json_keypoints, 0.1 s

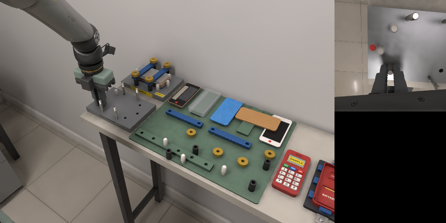R 528 100 887, 0 0 -100, 17 -98 0, 10. Base. Camera 98 -479 1439, 60 45 -66, 57 -82 -4
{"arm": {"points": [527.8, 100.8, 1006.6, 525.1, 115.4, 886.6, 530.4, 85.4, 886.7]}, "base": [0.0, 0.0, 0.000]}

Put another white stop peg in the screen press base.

{"arm": {"points": [527.8, 100.8, 1006.6, 523.9, 122.8, 886.5, 531.7, 78.1, 886.7]}, "base": [-0.2, 0.0, 0.000]}
